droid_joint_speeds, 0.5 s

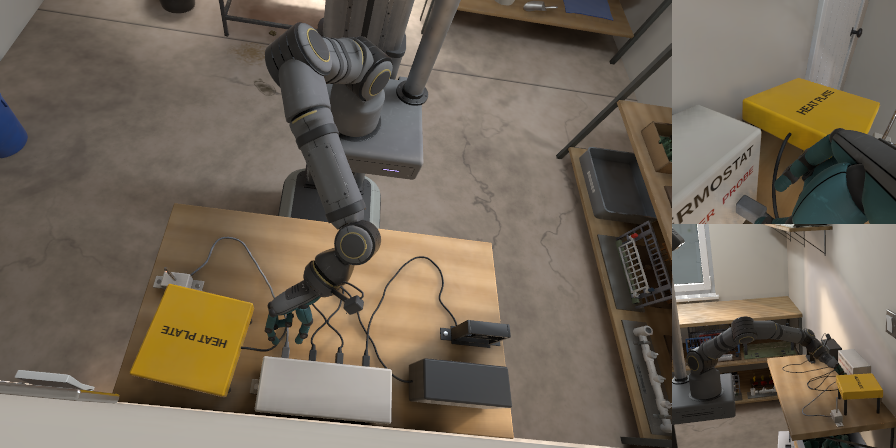R joints 43 52 63 92 75 -66 -28, 637 -88 74, 60 6 -80, 10 -100 0, 15, tips 12 20 104, 13 59 105, 6 37 56. Torso joints 497. Base. Camera 754 -69 751, -46 6 -89, -8 99 11

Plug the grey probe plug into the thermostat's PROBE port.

[0.73, -0.28, 0.42, 0.57, -0.01, 0.63, -0.32, 0.60, -0.001, -0.009, 0.001, -0.001, 0.010, 0.001, -0.002, -0.001, 0.010, 0.001, 0.000, 0.000, 0.000]
